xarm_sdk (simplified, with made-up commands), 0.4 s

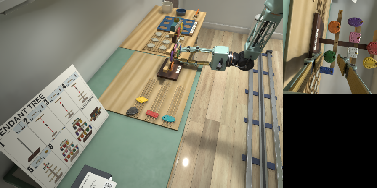R 870 -423 942, 95 30 -8, 7 3 100, 60. Base. Camera 479 644 1656, 40 -61 -68, -84 -55 0
arm.set_servo_cartesian([870.0, -422.8, 942.4, 94.4, 0.2, 107.2])
arm.set_gripper_position(292)
base.move(0.0, 0.0, 0.0)

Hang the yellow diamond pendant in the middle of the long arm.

arm.set_servo_cartesian([827.5, -380.7, 975.8, 108.1, -3.1, 111.3])
arm.set_gripper_position(351)
base.move(0.0, -0.1, 0.0)
